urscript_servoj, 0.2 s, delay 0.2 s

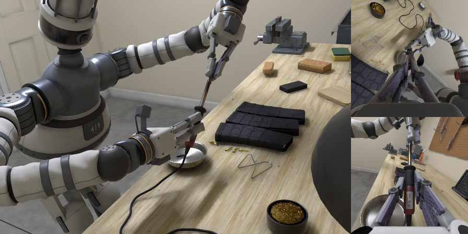R joints 102 59 97 102 -12 -34 82, 475 -70 115, 23 97 -5, 94 -21 28, 20. L joints 119 29 119 68 -59 -88 6, 481 46 205, 2 -76 -65, -72 -46 52, 5. Torso joints 402. Camera 853 -731 499, -48 76 -43, 86 50 -9
servoj([1.7783, 1.0313, 1.6922, 1.7821, -0.2022, -0.5977, 1.4332]) # right
rq_move(212) # right
servoj([2.0839, 0.5144, 2.0763, 1.1915, -1.0289, -1.5348, 0.0973]) # left
rq_move(245) # left
set_torso([0.402])

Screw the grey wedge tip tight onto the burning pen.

servoj([1.8132, 0.9936, 1.6644, 1.7018, -0.1893, -0.7005, 1.4966]) # right
rq_move(255) # right
servoj([2.0493, 0.5095, 2.1416, 1.2258, -1.0736, -1.5512, -0.7393]) # left
rq_move(255) # left
